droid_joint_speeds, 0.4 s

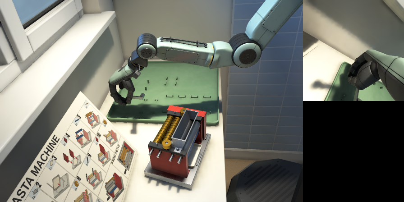R joints -56 28 78 -12 -72 19, 473 555 86, -2 -1 -100, 80 61 -2, 11, tips 20 42 148, 31 72 149, 9 72 150, -13 52 67. Torso joints 689. Base. Camera -366 913 720, 70 -40 -59, -56 -82 -11

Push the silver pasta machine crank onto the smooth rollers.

[-0.41, 0.07, 0.30, -0.17, -0.57, 0.32, 1.00, 0.000, 0.000, 0.000, 0.000, 0.000, 0.000, 0.000, 0.000, 0.000, 0.000, 0.000, 0.000, 0.000, 0.000, 0.000, 0.000]
